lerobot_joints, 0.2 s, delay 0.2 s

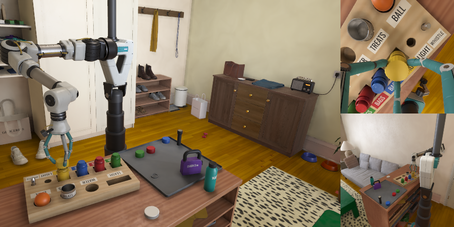R joints 79 99 -101 115 81 -69 -151, 339 -588 126, 0 0 -100, -98 18 0, 46, tips 0 -29 198, 25 15 199, -25 14 199. Torso joints 446. Base. Camera 1262 -1061 738, -56 75 -35, 78 62 8
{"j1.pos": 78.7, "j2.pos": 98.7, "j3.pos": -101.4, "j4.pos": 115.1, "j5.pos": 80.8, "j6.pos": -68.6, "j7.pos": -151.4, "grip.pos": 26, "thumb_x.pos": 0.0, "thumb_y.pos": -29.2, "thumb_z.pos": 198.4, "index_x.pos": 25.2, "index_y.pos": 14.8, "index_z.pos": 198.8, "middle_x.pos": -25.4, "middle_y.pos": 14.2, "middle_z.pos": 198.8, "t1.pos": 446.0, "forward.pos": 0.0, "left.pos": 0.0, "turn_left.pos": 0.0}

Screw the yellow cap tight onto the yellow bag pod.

{"j1.pos": 77.7, "j2.pos": 98.1, "j3.pos": -102.4, "j4.pos": 114.5, "j5.pos": 80.1, "j6.pos": -66.7, "j7.pos": -151.1, "grip.pos": 18, "thumb_x.pos": 0.0, "thumb_y.pos": -14.6, "thumb_z.pos": 194.9, "index_x.pos": 4.6, "index_y.pos": 3.5, "index_z.pos": 192.7, "middle_x.pos": -4.7, "middle_y.pos": 3.0, "middle_z.pos": 192.3, "t1.pos": 446.0, "forward.pos": -0.1, "left.pos": -0.1, "turn_left.pos": 0.0}
